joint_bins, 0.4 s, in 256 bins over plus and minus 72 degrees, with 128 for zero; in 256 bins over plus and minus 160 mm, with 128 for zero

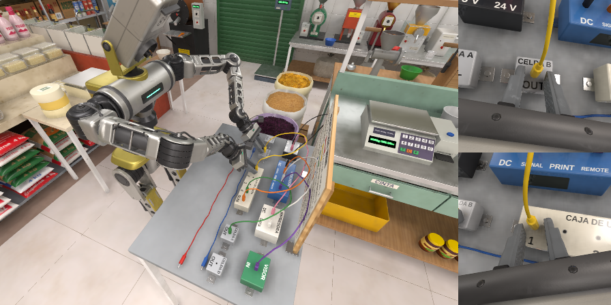R joints 89 2 -122 92 33 -52 100, 499 84 52, 64 28 -72, 40 -92 0, 27. L joints 81 57 -116 115 16 -49 91, 497 231 46, 71 -6 -71, -9 -100 0, 27. Torso joints 467. Base. Camera 638 -545 747, -28 67 -69, 92 39 1

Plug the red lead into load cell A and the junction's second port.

131 128 127 131 129 128 130 62 130 129 128 131 130 127 126 63 126 128 128 128
